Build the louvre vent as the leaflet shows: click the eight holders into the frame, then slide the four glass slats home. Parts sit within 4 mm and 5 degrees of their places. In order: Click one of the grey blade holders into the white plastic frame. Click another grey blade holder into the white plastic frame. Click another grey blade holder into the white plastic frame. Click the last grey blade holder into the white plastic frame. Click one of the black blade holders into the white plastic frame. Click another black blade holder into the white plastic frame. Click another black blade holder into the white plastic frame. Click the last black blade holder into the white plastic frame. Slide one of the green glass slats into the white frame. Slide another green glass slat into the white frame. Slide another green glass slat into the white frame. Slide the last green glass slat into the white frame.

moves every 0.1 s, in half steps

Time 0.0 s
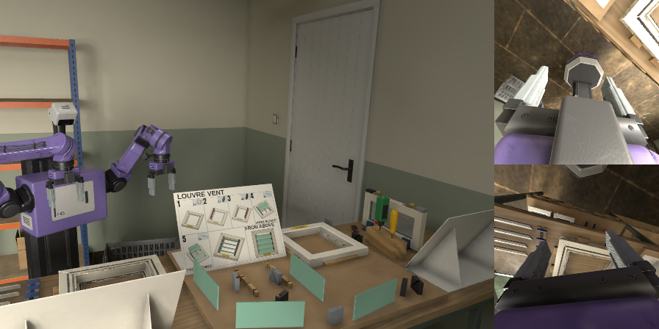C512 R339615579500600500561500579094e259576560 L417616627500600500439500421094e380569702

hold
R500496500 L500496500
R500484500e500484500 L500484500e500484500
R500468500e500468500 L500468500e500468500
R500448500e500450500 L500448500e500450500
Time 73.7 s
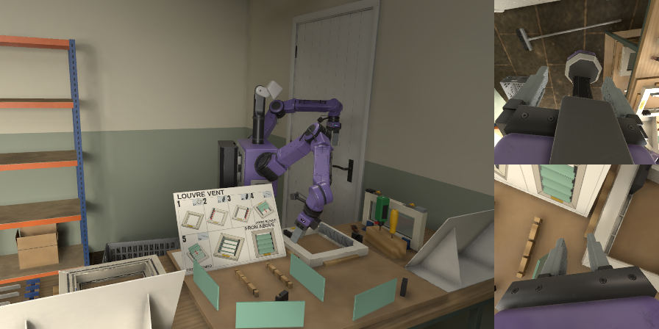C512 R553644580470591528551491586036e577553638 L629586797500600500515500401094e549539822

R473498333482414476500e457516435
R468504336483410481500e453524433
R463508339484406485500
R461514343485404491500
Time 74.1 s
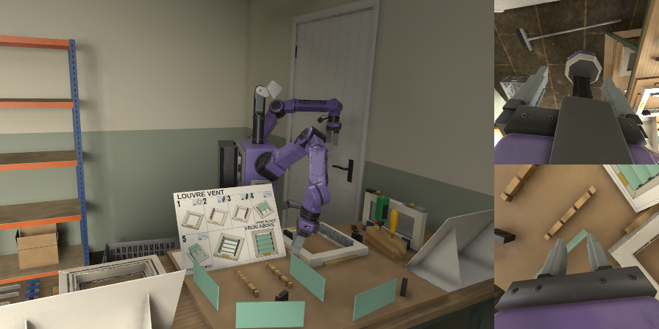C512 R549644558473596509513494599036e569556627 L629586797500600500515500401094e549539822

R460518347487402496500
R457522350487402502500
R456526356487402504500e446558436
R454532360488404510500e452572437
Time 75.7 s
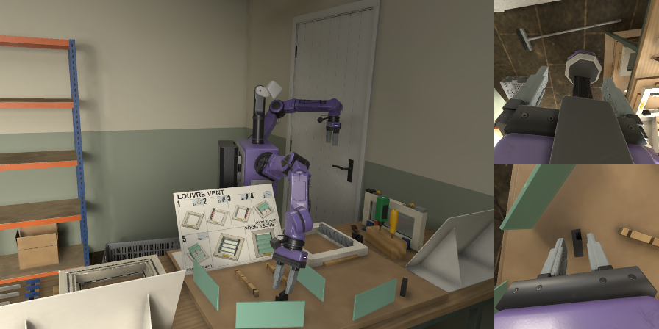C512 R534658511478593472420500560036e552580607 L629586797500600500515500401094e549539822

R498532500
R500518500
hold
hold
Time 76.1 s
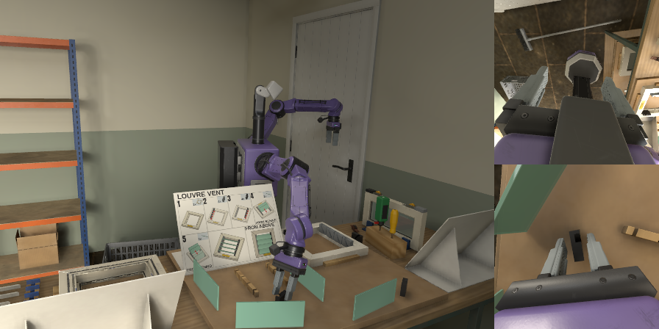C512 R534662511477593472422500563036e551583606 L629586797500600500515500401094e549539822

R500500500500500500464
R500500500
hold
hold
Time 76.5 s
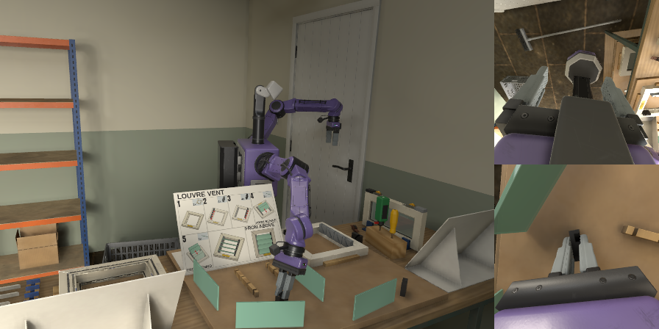C512 R534662511477593472422500563015e551583606 L629586797500600500515500401094e549539822

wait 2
R501472506500504498500
R503446517501510496500
R511424551501526492500
R519418591504546489500
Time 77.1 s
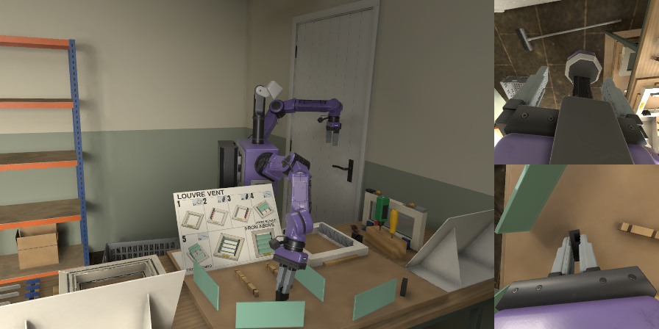C512 R534658512478594473424501565015e553578608 L629586796500600500515500401094e549539822

R525422624505562485500
R528426641507570483500
R529432647509574483500
R529436649511576486500e555420591
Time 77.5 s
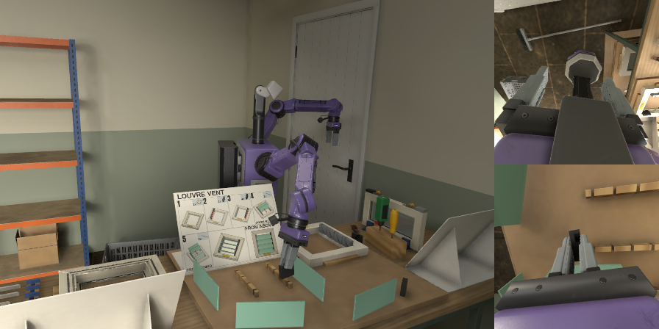C512 R538646530478596481447505584015e562561619 L629587797500600500515500401094e549539822

R530444652510578488500
R531452656512580492500
R533468660511584494500
R532482662513586496500e550466594
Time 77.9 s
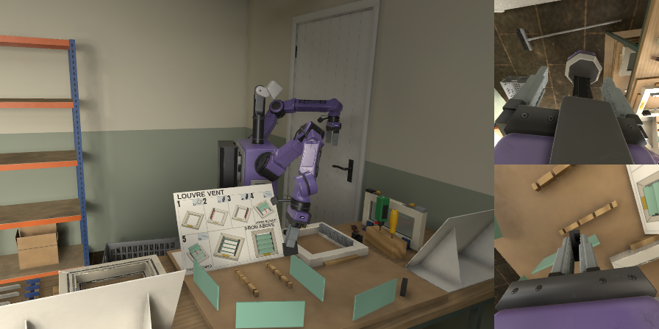C512 R544637555480598495490503599015e570550634 L629586797500600500515500401094e549539822

R532498664513586498500e549478592
R532508662512586502500e547484592
R532514662511584504500e543490593
R532514664513584508500e539492592
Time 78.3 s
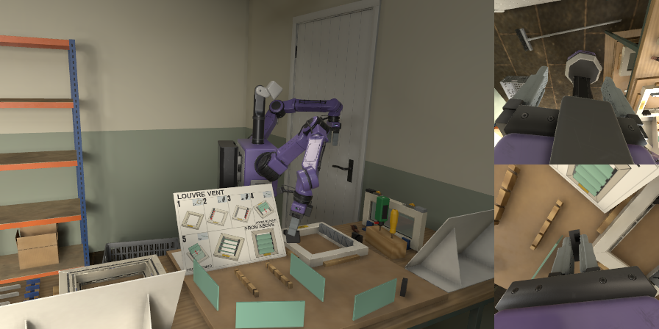C512 R549637580481598509535498594015e578547649 L629586797500600500515500401094e549539822

R532514664512584510500e534496593
R532518664514584513500e528500592
R533526660514584515500e525504590
R530534654513580517500e520508581
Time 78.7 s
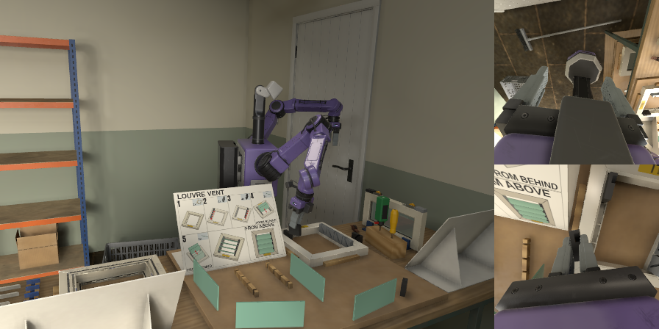C512 R554640605483596522572497570015e583547664 L629587797500600500515500401094e549539822

R525542624511564516500
R517546588508546512500
R509536550
R504522523504512503500
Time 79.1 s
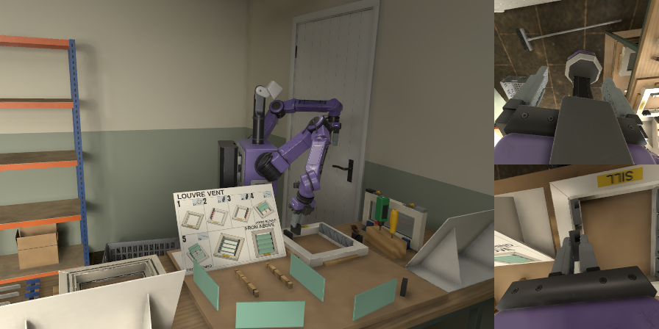C512 R558646621484593532589500546015e585548671 L629587797500600500515500401094e549539822

hold
hold
hold
hold
R500512500
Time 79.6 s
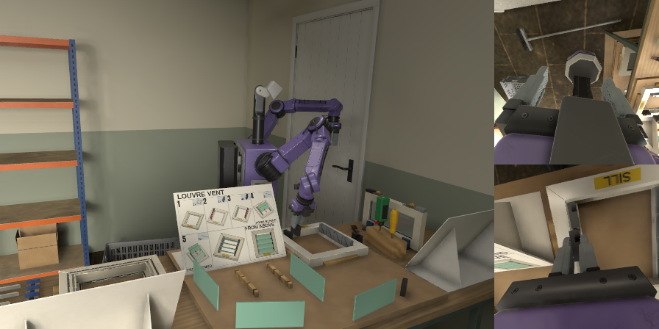C512 R558647622484593533590500544015e586549671 L629586797500600500515500401094e549539822

R500526502
R500548502
R500562502e522528467
R500562500500500502500e520530465
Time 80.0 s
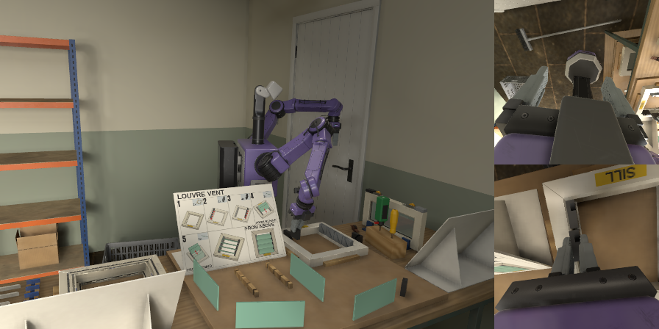C512 R558653622484593533590500544015e587550667 L629586797500600500515500401094e549539822

R498554498e520528469
R498548498e513522472
R498544500e511522473
R498534500
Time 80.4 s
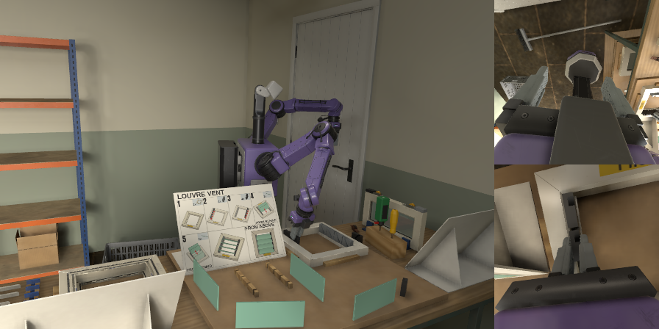C512 R558660622483593533590501545015e590554663 L629586797500600500515500401094e549539822

hold
hold
R500522500
hold
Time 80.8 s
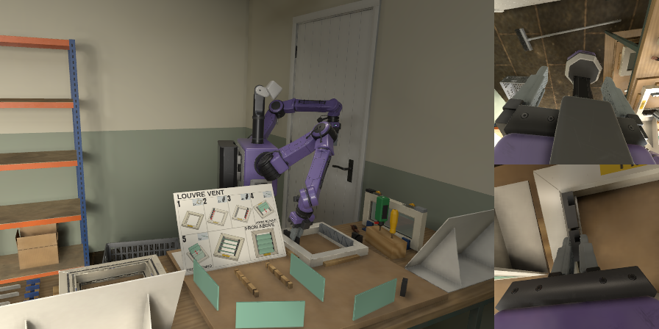C512 R558661622483593533589500545015e590555662 L628587798500600500515500401094e549539822

hold
R500512500
R500502500500500500514
R500500500
hold
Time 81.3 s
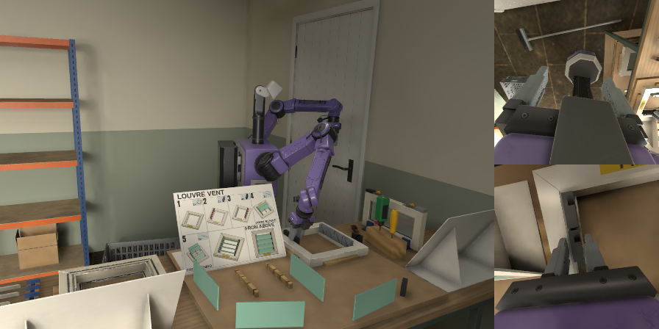C512 R558661622483593533589500545029e589555663 L629587797500600500515500401094e549539822

hold
R500494500
R502472500
R514448502498500498500
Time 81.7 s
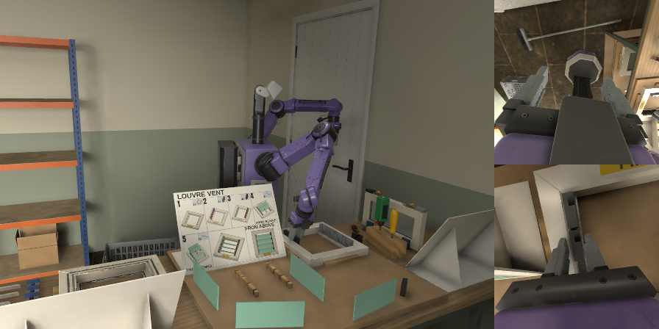C512 R558660622483593533589500545029e589554663 L629586797500600500515500401094e549539822

R547434510495498495500e482468570
R584436519489498494507e479470594
R617452527485496491500e482480602
R637468530481496491500e483488598
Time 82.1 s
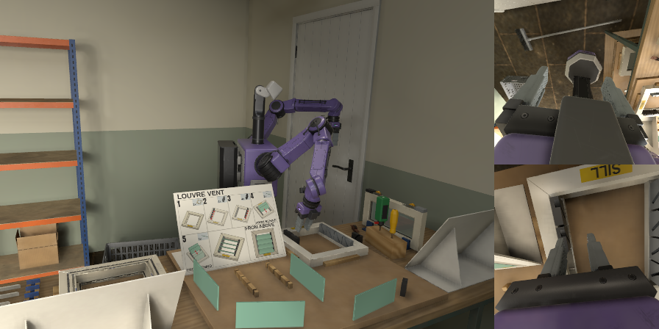C512 R565651623485594530589500545036e586549676 L628586797500600500515500401094e549539822

R645484532482496489500e487496587
R649494532482496487500e490504578
R651498533482496487500e494512568
R653502533480496486500e496516558
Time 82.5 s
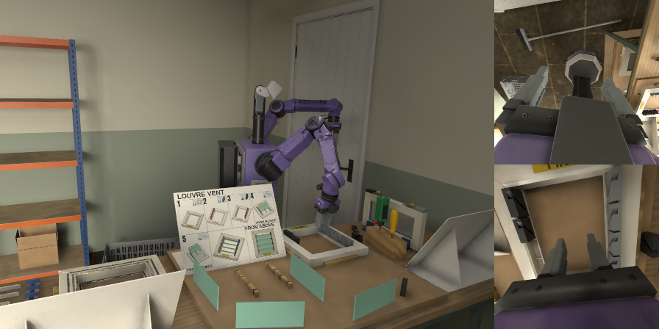C512 R590648628490598518588500548036e585549689 L629586797500600500515500401094e549539822

R653504533480496486500e493506537
R653508533480496486500e491496515
R649520532480496486500e498496498
R641530529482496489500e510508492
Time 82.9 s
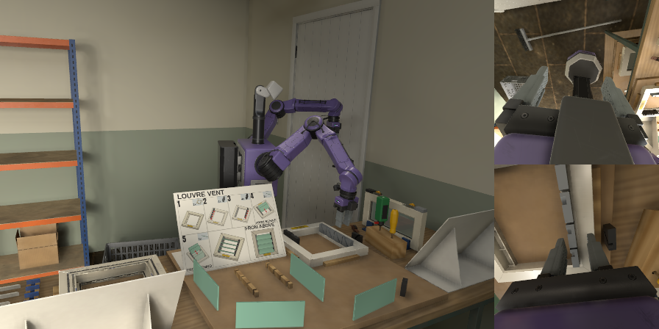C512 R610649632495600508587501550036e584550693 L629586797500600500515500401094e549539822

R612542524486496489500
R578548516
R543538510495498495500
R520524503
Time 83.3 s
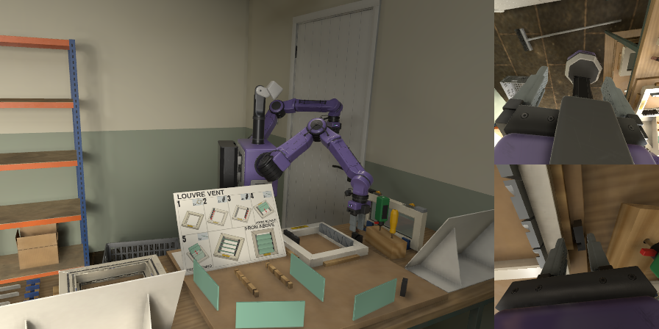C512 R627656636499600501586501551036e587554692 L629587797500600500515500401094e549539822

R508510501498500498500
hold
hold
hold
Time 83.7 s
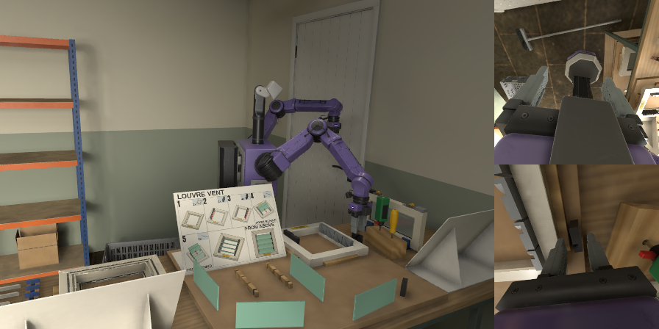C512 R628657636500600500586500551036e588554692 L629586797500600500515500401094e549539822

R500520498
R498534498
R498538498
R500528498
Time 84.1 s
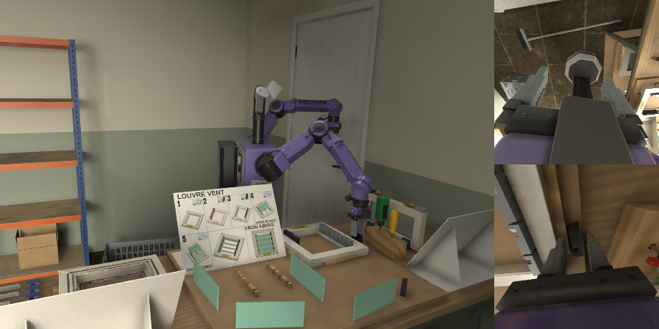C512 R628661636500600500586500551036e589556691 L629586797500600500515500401094e549539822

R500516500
hold
hold
R500500500500500500464
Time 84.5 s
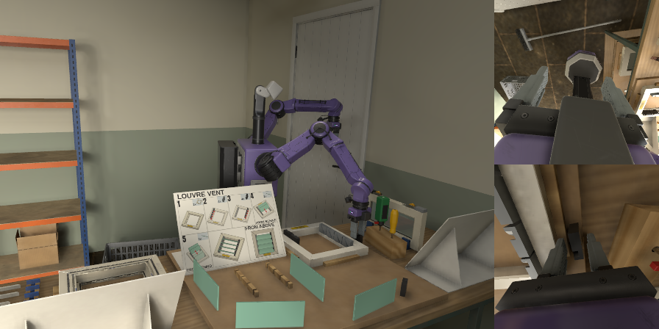C512 R628663636500600500586500551036e590557690 L629586797500600500515500401094e549539822

hold
hold
hold
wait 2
R498474498500504500500
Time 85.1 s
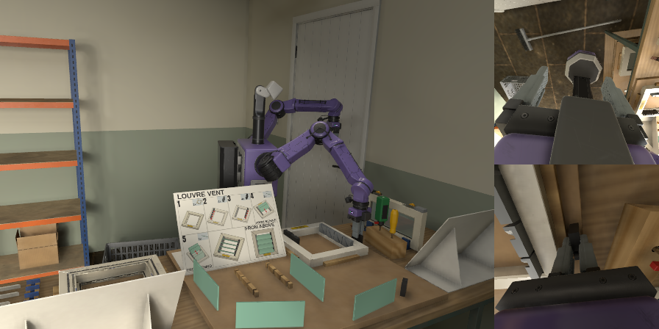C512 R628663636500600500586500551015e590557690 L629586797500600500515500401094e549539822

R495446493500510500500e479478513
R481418478500534500500e471468513
R466412464500558500500e472468509
R456422452500578500500e478472500
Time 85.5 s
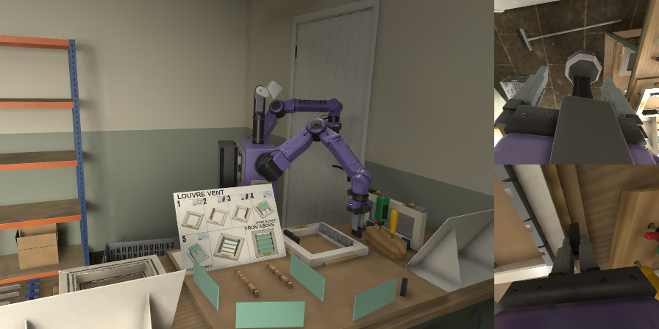C512 R626653633500600500592500540015e587553692 L629586797500600500515500401094e549539822

R449440444500590500500e485480493
R447460444500594500500e492488490
R445474446500596500500e498494487
R444482450500596500500e500496488
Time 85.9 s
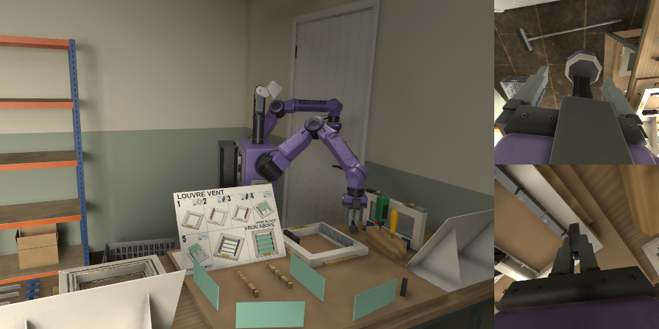C512 R617645624500600500599500486015e585550691 L629586797500600500515500401094e549539822

R441488453500596500500e502498488
R441490457500596500500e504500489
R438492459500594500500
R438492463500594500500
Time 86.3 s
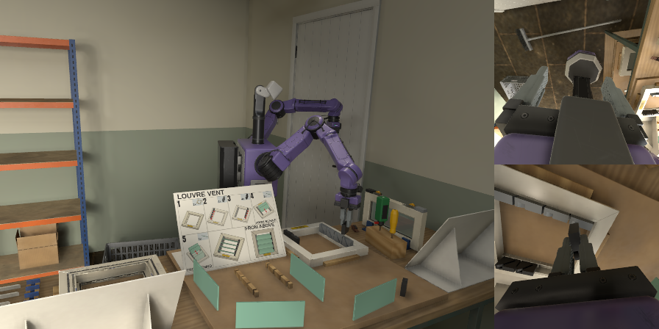C512 R608643617501600500579499439015e585550689 L629586797500600500515500401094e549539822

R435494464500596500500
R435492468500596500500e503502492
R434492472500596500500
R433492474500596500500
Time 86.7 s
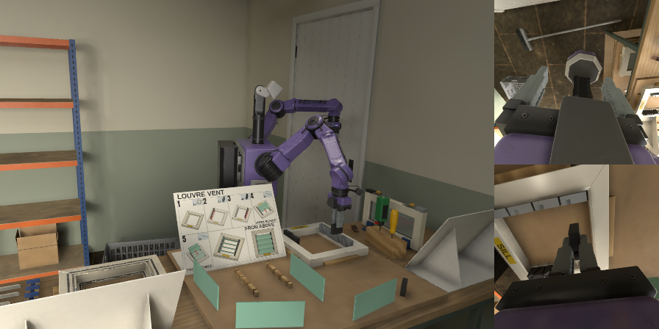C512 R598642613501600500539500408015e585549687 L629586797500600500515500401094e549539822

R433492478498596500500
R430494480500596502500e503500494
R428494483500596500500e503502494
R427494487500596500500e505504495
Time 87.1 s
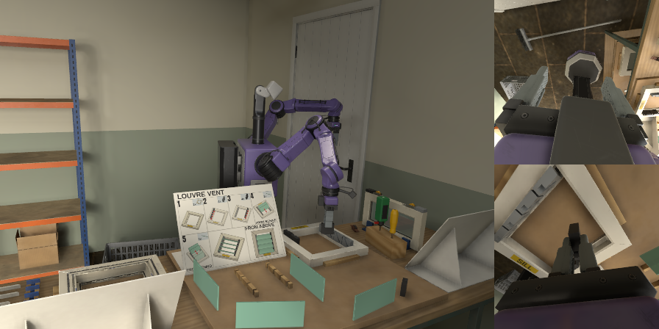C512 R587641609501600499489499401015e585549685 L629586797500600500515500401094e549539822

R427496489500596500500e503502492
R426502493500594500500e506502491
R424508495500594500500e506504487
R421516498500594500500e509506483
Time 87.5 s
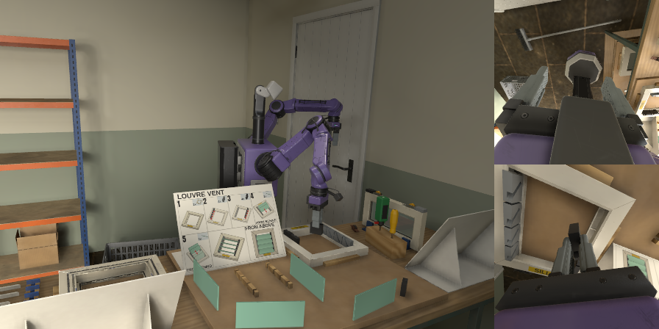C512 R578641609501600499447500415015e586549684 L629586797500600500515500401094e549539822

R423522501500594500500e510508479
R432534504500582500500e513510474
R444540504500566500500e513512472
R465534504500542500500
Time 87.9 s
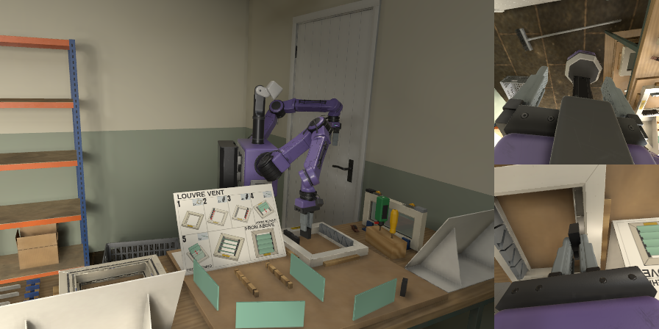C512 R567646609501600499415500447015e587551680 L629586797500600500515500401094e549539822

hold
hold
hold
hold
hold
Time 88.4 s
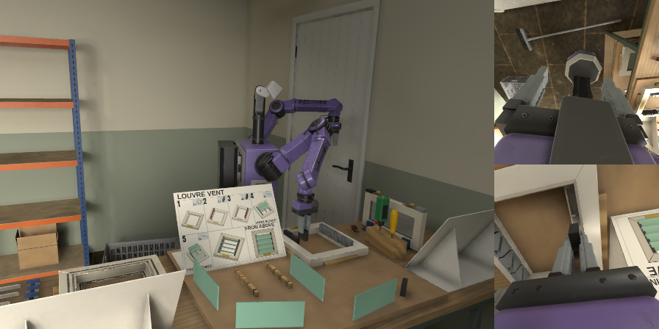C512 R564648609501600499410500456015e588551678 L629586797500600500515500401094e549539822

R498510498
R498524498500498502500
R498544498
R498560498
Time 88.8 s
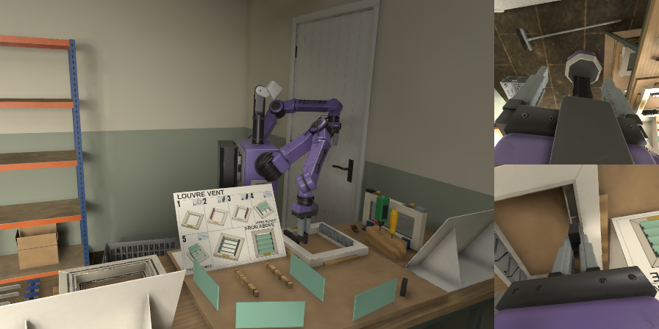C512 R564652609500600499411500455015e589552677 L629586797500600500515500401094e549539822

R498560498
R496554499
R498548500e513518472
R498544500e513518474
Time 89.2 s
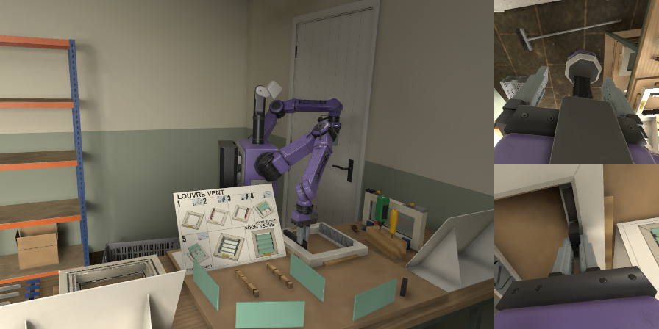C512 R564660609500600499411500455015e591554671 L629586797500600500515500401094e549539822

R498534500498500500500e511516482
hold
hold
hold
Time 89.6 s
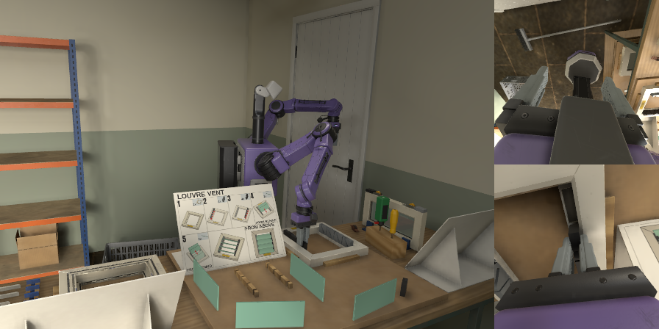C512 R564661609500600498411500455015e591556669 L628587798500600500515500401094e549539822

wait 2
R500512500
R500502500500500500514
hold
R500496498
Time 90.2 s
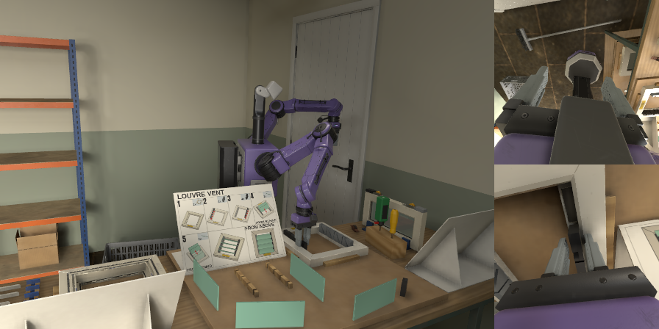C512 R564662609500600499411500455029e591556670 L629587797500600500515500401094e549539822

hold
R500490502
R502472498500498500500
R508450491498492500500
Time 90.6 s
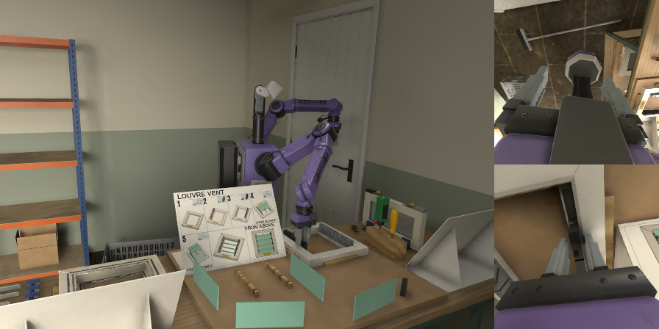C512 R564661609500600498411500455029e591555671 L629586797500600500515500401094e549539822

R532436467494474499500e489486529
R561436444490450496512e493490517
R585448422487432496500e500500498
R599464410482420497500e503506480
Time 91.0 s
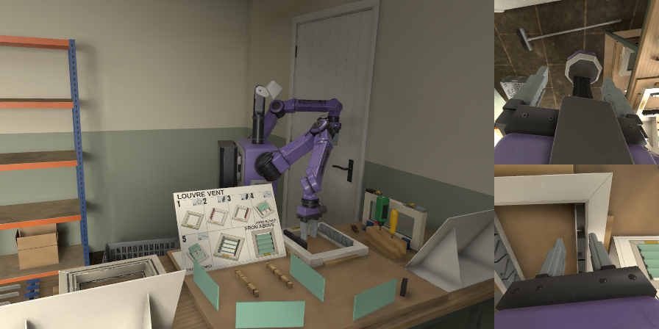C512 R571651602503600495421499438041e590553674 L629586797500600500515500401094e549539822

R604478403480416499500e508512467
R607488401478412498500e509516459
R607492401478412500500e512522453
R607492401475412502500e511524451
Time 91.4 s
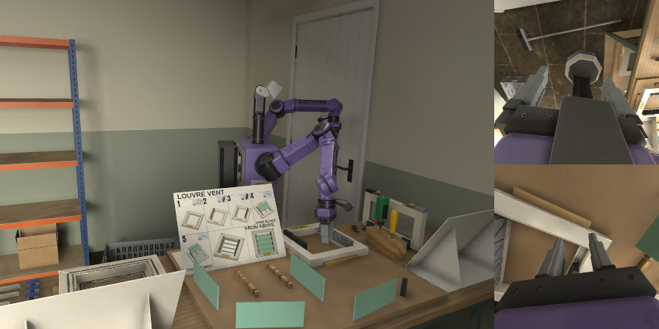C512 R585648589506599488451492413041e591555668 L629586797500600500515500401094e549539822

R607492401475414504500e513530449
R607494401473414505500e511532447
R607494401472414507500e512538445
R607494401470414509500e510540441
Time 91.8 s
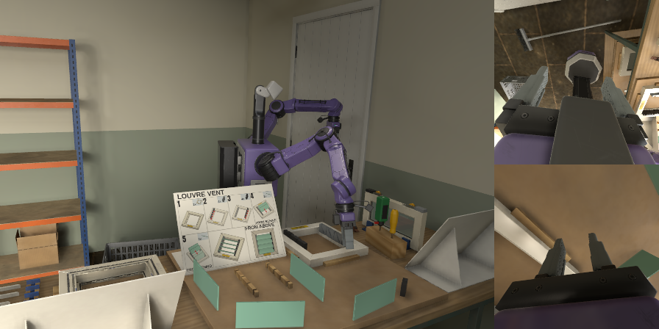C512 R603647572512597478501478402041e593560660 L629586797500600500515500401094e549539822

R607492399470416511500e509546439
R609494401468416511500e507550436
R609498401467418514500
R607502401467418514500
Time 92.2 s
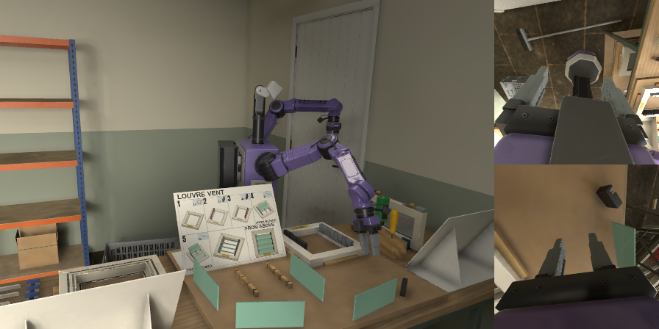C512 R617646558517594471539467414041e594567651 L629586797500600500515500401094e549539822

R605514401466420518500
R600526406467424516500
R578540424471440513500
R554546449480458509500
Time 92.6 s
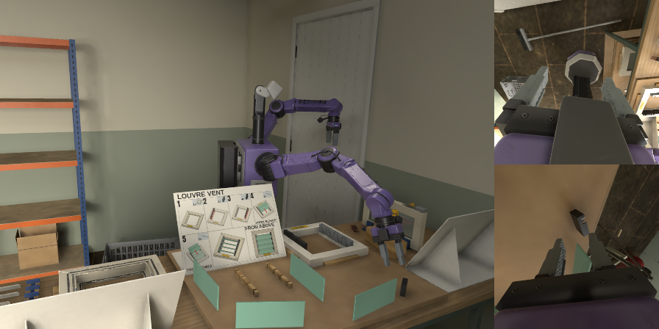C512 R633648543521591464573461444041e593580638 L629586797500600500515500401094e549539822

R529536473
R512520488494490501500
hold
hold
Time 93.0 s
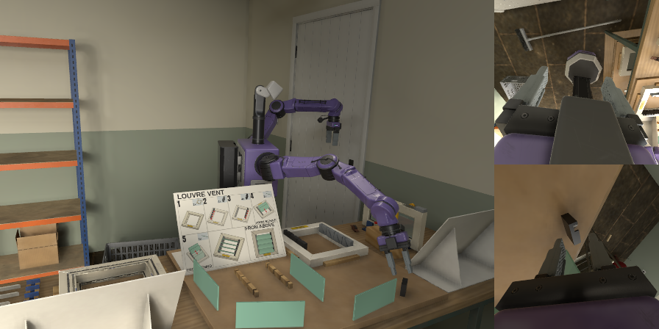C512 R638654538524589461581460458041e592585635 L629586797500600500515500401094e549539822

hold
hold
R497506495500502500500
R495514491500504500500
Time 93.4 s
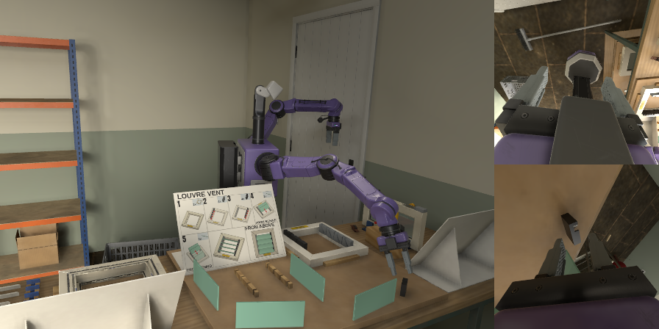C512 R638654538524589461581459458041e592585635 L629586797500600500515500401094e549539822

R504536487
R515554484
R519554487
R514540492
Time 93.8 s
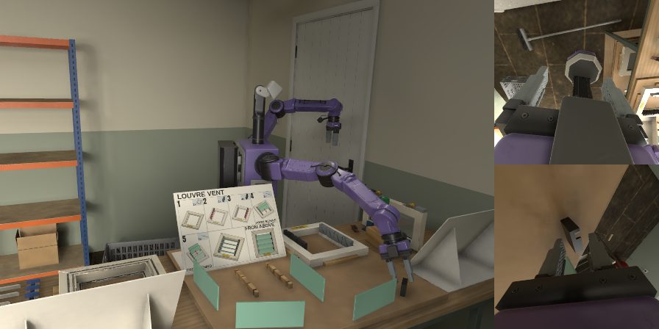C512 R640661536523589460581460456041e590591631 L629586797500600500515500401094e549539822

hold
R502506500
hold
R500498500500500500460
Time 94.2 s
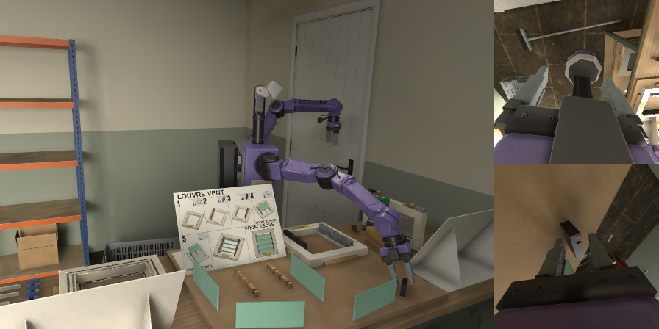C512 R640663536523589460580459457040e590594630 L629586797500600500515500401094e549539822

hold
R500502498
hold
hold
